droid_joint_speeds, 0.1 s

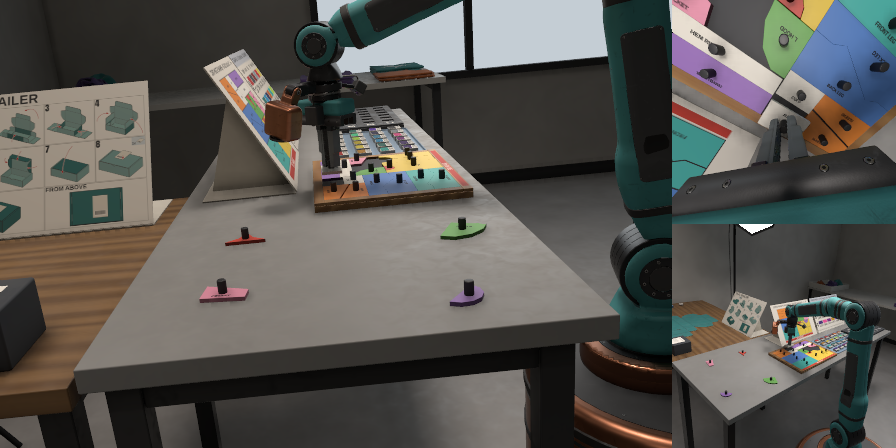R joints 2 2 107 0 70 -62, 665 -17 63, 0 0 -100, -87 50 0, 11. Camera 378 1248 331, 21 -93 -30, -98 -19 -9

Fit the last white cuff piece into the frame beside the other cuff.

[-0.01, 0.02, 0.05, 0.00, -0.06, -0.03, 0.93]
